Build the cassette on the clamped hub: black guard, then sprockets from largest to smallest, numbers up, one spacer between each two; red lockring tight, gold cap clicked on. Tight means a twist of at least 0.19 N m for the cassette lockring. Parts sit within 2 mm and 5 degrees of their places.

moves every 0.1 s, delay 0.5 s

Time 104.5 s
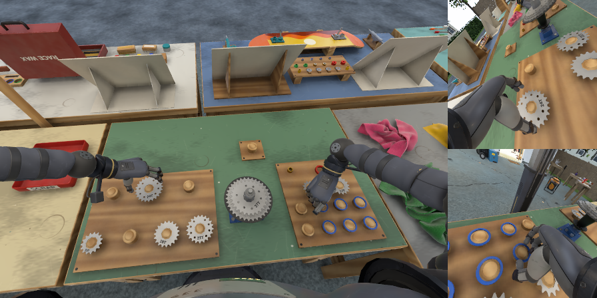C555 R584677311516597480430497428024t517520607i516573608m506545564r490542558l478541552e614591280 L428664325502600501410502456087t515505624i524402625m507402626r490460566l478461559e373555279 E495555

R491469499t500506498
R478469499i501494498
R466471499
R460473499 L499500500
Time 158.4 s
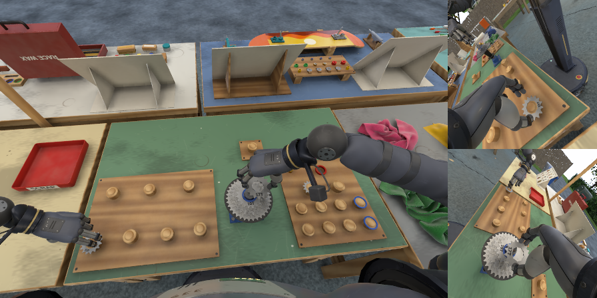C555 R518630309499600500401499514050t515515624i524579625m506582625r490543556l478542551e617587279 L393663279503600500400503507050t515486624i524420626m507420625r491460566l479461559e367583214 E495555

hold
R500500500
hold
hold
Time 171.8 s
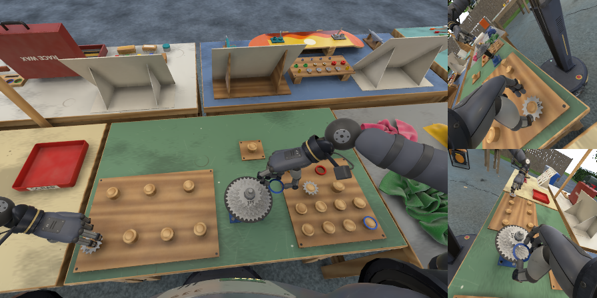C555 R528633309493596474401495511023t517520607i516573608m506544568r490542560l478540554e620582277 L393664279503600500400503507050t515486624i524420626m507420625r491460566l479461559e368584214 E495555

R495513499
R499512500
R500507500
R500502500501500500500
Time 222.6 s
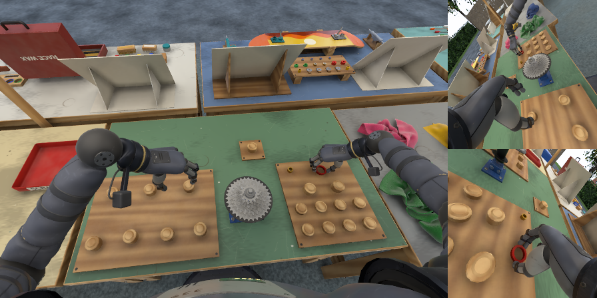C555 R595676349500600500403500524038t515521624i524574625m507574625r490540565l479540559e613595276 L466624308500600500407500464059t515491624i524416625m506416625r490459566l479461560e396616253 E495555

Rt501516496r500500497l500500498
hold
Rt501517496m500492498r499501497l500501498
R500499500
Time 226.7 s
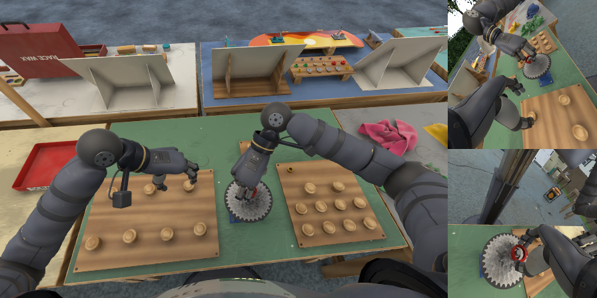C555 R516635309500600501444501417035t514522624i524572625m506573625r490543556l478542551e595597295 L466624308500600500407500464059t515491624i524416625m506416625r490459566l479461560e396616253 E495555

hold
Rt502517496m501492497
hold
hold
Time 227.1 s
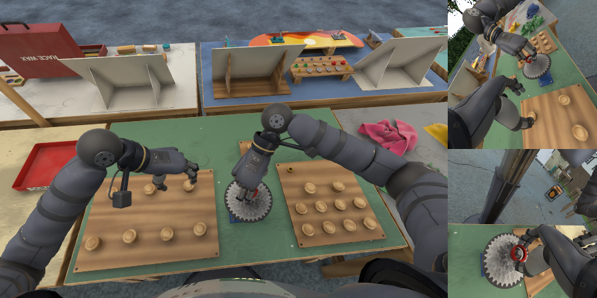C555 R517635309501600503444503417035t514522624i524572625m506573625r490543556l478542551e596596295 L466624308500600500407500464059t515491624i524416625m506416625r490459566l479461560e395616253 E495555

R500501499
R500502499
R500503500
R500503500
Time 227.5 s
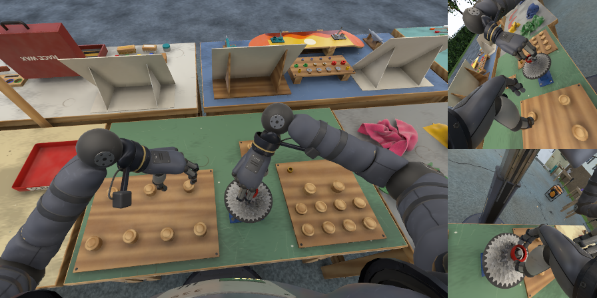C555 R517635308501600503444503417035t514522624i524572625m507573625r490543556l478542551e596596295 L466624308500600500407500464059t515491624i524416625m506416625r490459566l479461560e395616253 E495555

R499503500
R499502500
R500502500
R501503500500501500500t502513497m499492498
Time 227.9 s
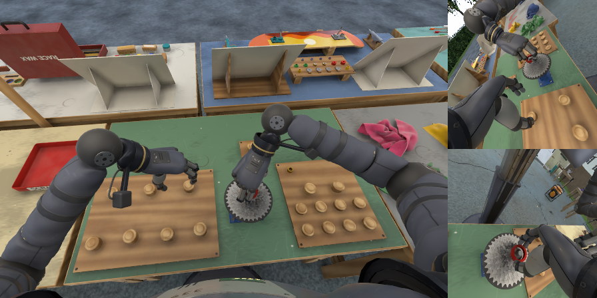C555 R517636308501600503444503417035t514522624i524572625m507573625r490543556l478542551e596597294 L466624308500600500407500464059t515491624i524416625m506416625r490459566l479461560e395616253 E495555

R501503500500508500500
R501503500500515500500
R501503501499519500500
R501503501499519500500
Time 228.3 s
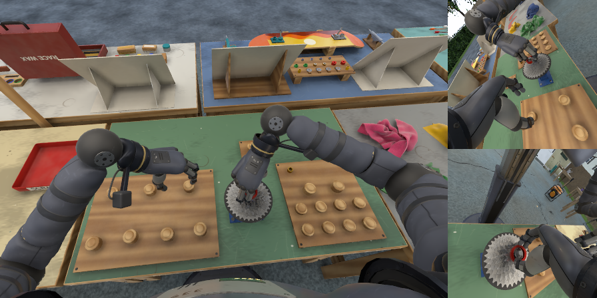C555 R517637308501600504444504417029t514527623i524571625m507571624r490543556l478542551e596597294 L466624308500600500407500464059t515491624i524416625m506416625r490459566l479461560e396616254 E495555

R501503501500519500500
R501503500500519500500
R501503500499519500500
R501503501499518500500
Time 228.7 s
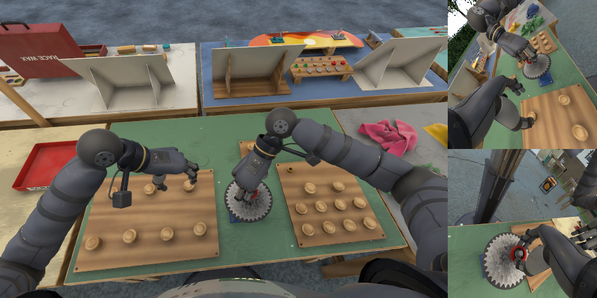C555 R517637308502600503429504430029t514527623i524570625m506570624r490543556l478542551e599597291 L466624308500600500407500464059t515491624i524416625m506416625r490459566l479461560e396616254 E495555

R501503501500512500500
R501503500
hold
hold
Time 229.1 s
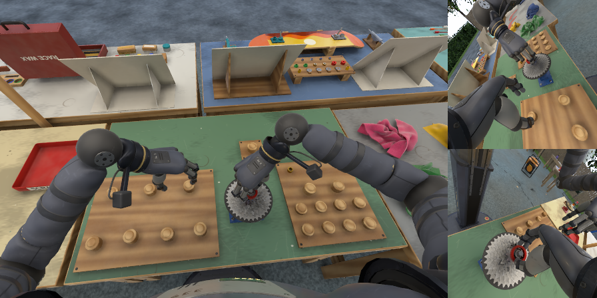C555 R517637308503600503412504452029t514527623i524570625m506570625r490543556l478542551e604598286 L466624308500600500407500464059t515491624i524416625m506416625r490459566l479461560e396616253 E495555

R501502500499493500500
R501501500499485500500
R500501500500482499500
R500501500500482498500
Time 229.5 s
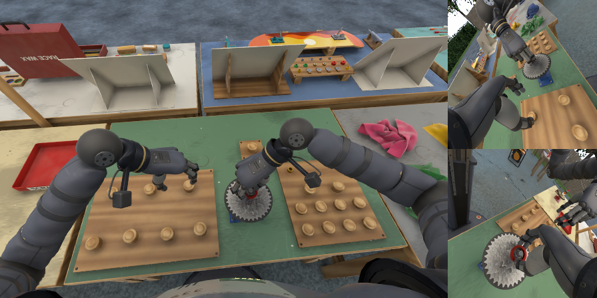C555 R516637308503600503408504462028t514527623i524570625m506570624r490543556l478542551e606598284 L466624308500600500407500464059t515491624i524416625m506416625r490459566l479461560e396616254 E495555

R500500499500482497500
R500500499501483496500t502515496i499492498
R500500499501483496500
R500500499501483496500
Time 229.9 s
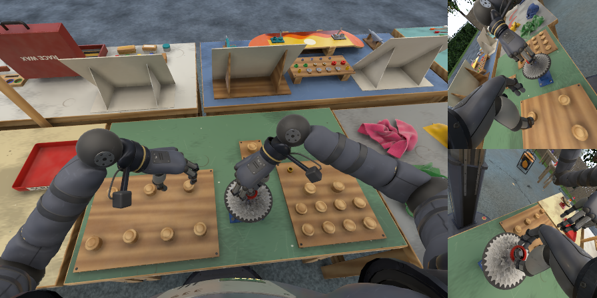C555 R516637308504600503416505446029t515527624i524570625m506570624r490543556l478542551e602598288 L466624308500600500407500464059t515491624i524416625m506416625r490459566l479461560e396616253 E495555

R500500499502483496500
R500500499502484497500
R500499500501490498500
hold
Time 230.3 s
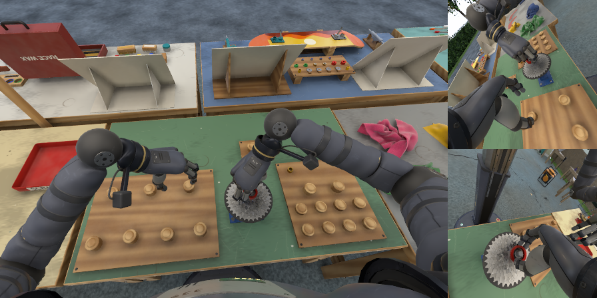C555 R516637308508600506434510425028t514527624i524570625m506570624r490543556l478542551e597597294 L466624308500600500407500464059t515491624i524416625m506416625r490459566l479461560e396616253 E495555

hold
hold
R500500500501500499500
R500500499502500497500
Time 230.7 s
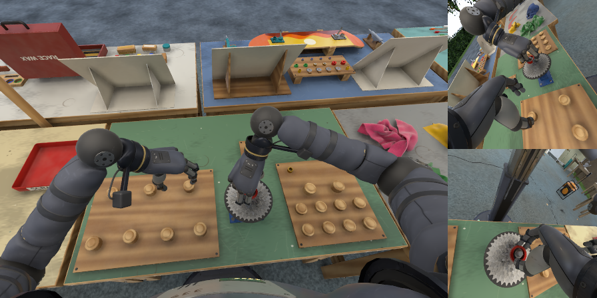C555 R516637308510599510452514413028t514527624i524570625m506570624r490543556l478542551e592596298 L466624308500600500407500464059t515491624i524416625m506416625r490459566l479461560e396616253 E495555

R500501499503500497500
R500501499502501498500
R499501500501508499500
R499500500500515500500
R500500501500518500500
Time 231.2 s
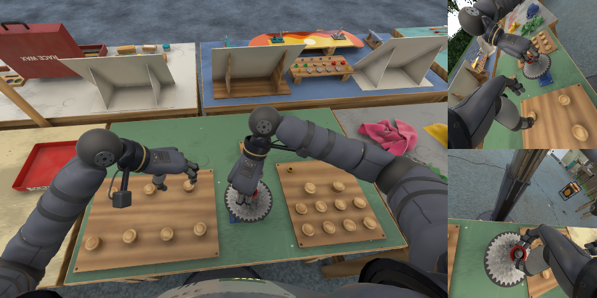C555 R516637308512599511453516413028t514527624i524570625m506570624r490543556l478542551e591596299 L466624308500600500407500464059t515491624i524416625m506416625r490459566l479461560e396616253 E495555

R500500501500518500500
R500499501500514500500
R500500500500509500500
R500500500501507500500
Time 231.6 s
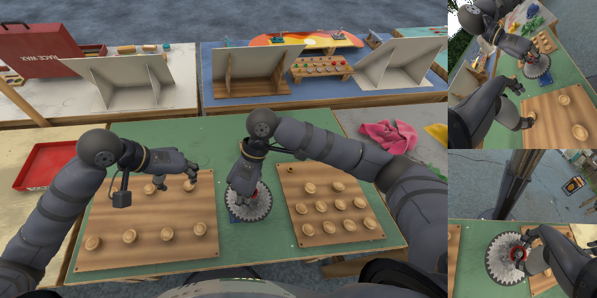C555 R516637308516598512443519420028t514526624i524570625m506570624r490543556l478542551e592597298 L466624308500600500407500464059t515491624i524416625m506416625r490459566l479461560e396616253 E495555

R500499500500506500500
R500499500500506500500
R500500501500507500500
R500500501500511500500
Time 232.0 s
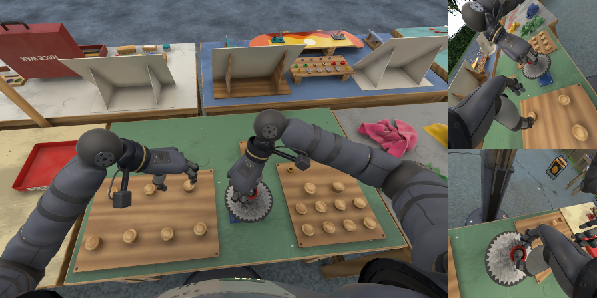C555 R516637308518598508429519432028t513527624i524570625m506570624r490543556l478542551e595597295 L466624308500600500407500464059t515491624i524416625m506416625r490459566l479461560e396616253 E495555

R500500501500516500500
R500500501500518500500
R500500501500517500500
R500500501501511500500
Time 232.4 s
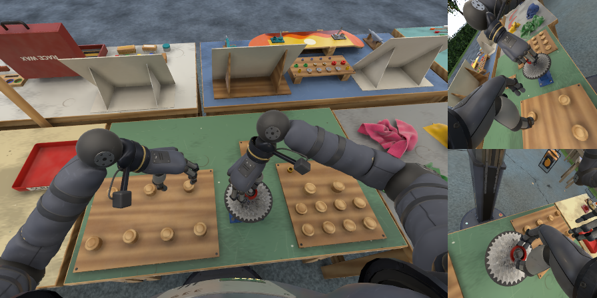C555 R516637308519598506421519441028t514527624i524570625m506570624r490543556l478542551e596598294 L466624308500600500407500464059t515491624i524416625m506416625r490459566l479461560e396616253 E495555

hold
hold
Rt502511497i499494499m500494499
Rt500504500i500498500m500498500
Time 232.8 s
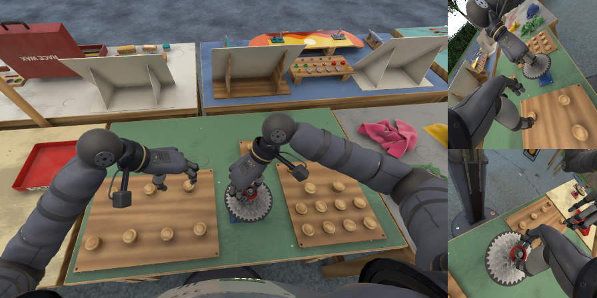C555 R516637308520598502410519460028t514527624i524570625m506570624r490543556l478542551e599598291 L466624308500600500407500464059t515491624i524416625m506416625r490459566l479461560e396616253 E495555

Rt500499500i500501500m500501500
Rt500498500i500502500m500502500
Rt500496500i500503500m500503500
R500500500t500495500i500504500m500504500
Rt500492500i500506500m500506500r500498504l500498504
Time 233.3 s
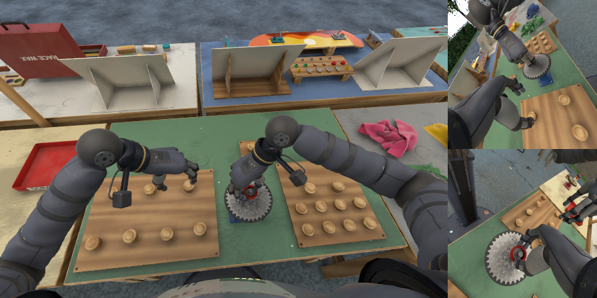C555 R516637308520598501408519466029t514526624i524570625m506570625r490543556l478542551e599598290 L466624308500600500407500464059t515491624i524416625m506416625r490459566l479461560e396616253 E495555

Rt501494500i500504500m500503500r500499504l500499503
Rm500502500r500498506l501498506
Rr500500504
R501500500499500501500r500500503l500500503
R502501500499500506500t500499500r500500502l500500502
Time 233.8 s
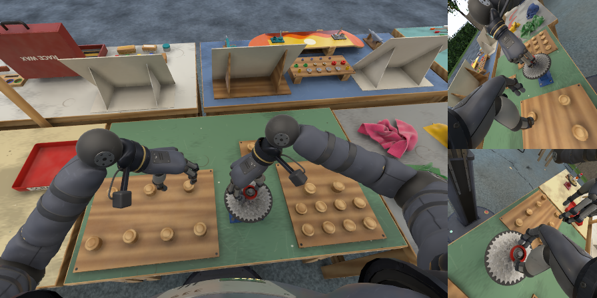C555 R516637308520598501408519466042t514519624i524576625m506576625r490542558l478540553e599598290 L466624308500600500407500464059t515491624i524416625m506416625r490459566l479461560e395616253 E495555

R503502500500500511500r500500502l500500502
R503502496500499513500
R502501492499500512500r500499502
R499501485499500507500
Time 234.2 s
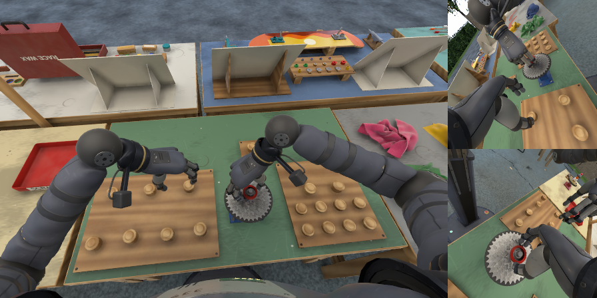C555 R516637308519598501408519466045t515517624i524577625m506577625r490541563l479539557e599598290 L466624308500600500407500464059t515491624i524416625m506416625r490459566l479461560e396616253 E495555

R498501481
R512501488
R525501500
R513500515
